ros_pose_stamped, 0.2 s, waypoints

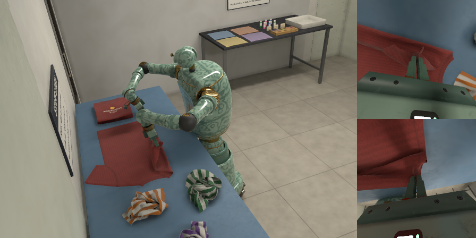R 400 -241 871, -47 0 -88, 0 -100 1, 4. L 445 239 923, -22 0 -98, 1 100 0, 5. Base. Camera 713 1740 1986, -23 -83 -51, -94 32 -9
right_pose: {position: {x: 0.3996, y: -0.2407, z: 0.8714}, orientation: {x: 0.971, y: -0.003, z: -0.241, w: 0.003}}
right_gripper: {position: 0.0041}
left_pose: {position: {x: 0.4450, y: 0.2394, z: 0.9234}, orientation: {x: -0.005, y: -0.994, z: -0.002, w: 0.110}}
left_gripper: {position: 0.0050}
base: {forward: 0.0000, left: 0.0000, turn_left: 0.000}

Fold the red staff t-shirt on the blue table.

right_pose: {position: {x: 0.3851, y: -0.2407, z: 0.8781}, orientation: {x: 0.970, y: -0.003, z: -0.242, w: 0.003}}
right_gripper: {position: 0.0000}
left_pose: {position: {x: 0.4173, y: 0.2394, z: 0.9406}, orientation: {x: -0.005, y: -0.994, z: -0.004, w: 0.108}}
left_gripper: {position: 0.0065}
base: {forward: 0.0002, left: 0.0000, turn_left: 0.000}
